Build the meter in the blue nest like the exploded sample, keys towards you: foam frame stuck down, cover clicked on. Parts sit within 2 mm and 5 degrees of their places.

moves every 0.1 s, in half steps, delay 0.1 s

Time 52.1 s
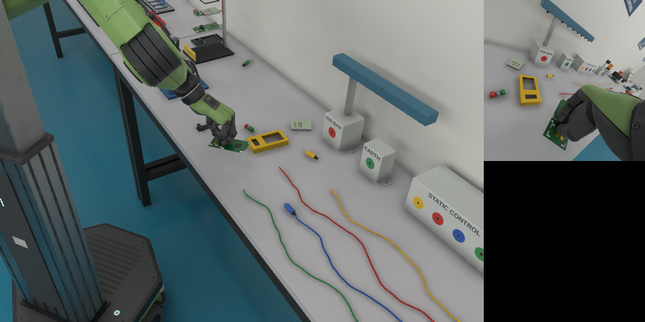C538 R488681507505600501595495470002t515538624i524555626m505554625r490543556e461594453

B500500538
B500500547
R499500504 B500500556
B500500563
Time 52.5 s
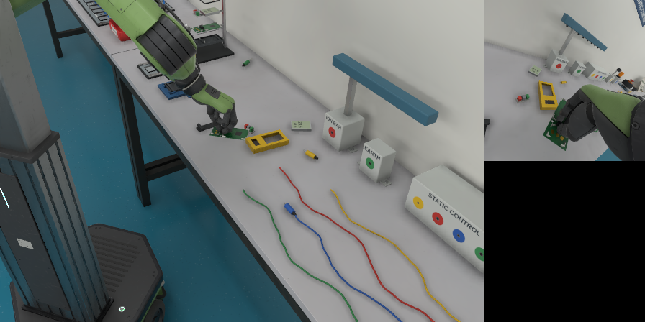C538 R488681524505600501598495482002t515538624i524555626m505554625r490543556e468594466

B500500569
B500500575
B500500578
B500500580
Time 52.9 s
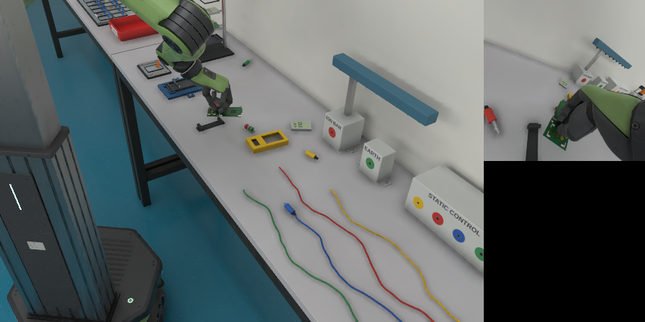C538 R481682551505600502600495504002t515538624i524555626m505554625r490543556e474594490

B500500581
B500500581
B500500578
Rt500515495 B500500575
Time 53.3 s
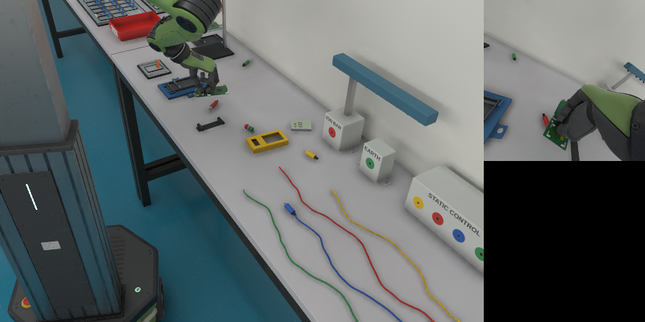C538 R468682578504600503596495527002t515538624i524555626m505554625r490543556e476594517

B500500569
B500500563
B500500555
B500500546
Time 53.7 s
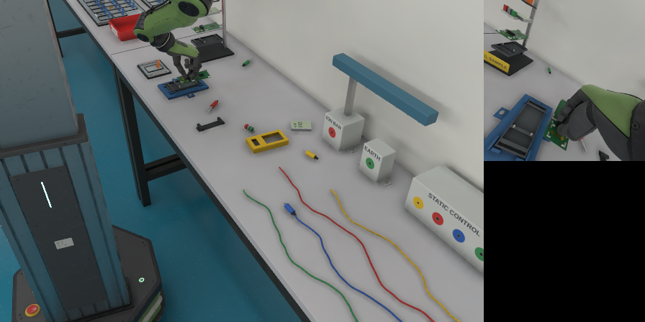C538 R453681596504600504589495545002t514538624i524555626m505554625r490543556e472594538

B500500536
R500498497 B500500525
B500500515
R503500498
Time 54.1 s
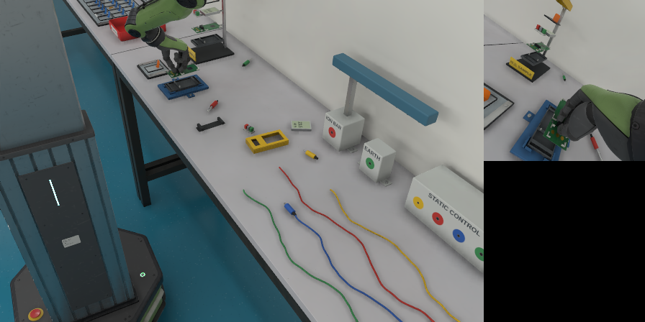C538 R446681603503600504585495552002t514538624i524555626m505554625r490543556e470594547

R502500499
hold
hold
R498510504499500503500
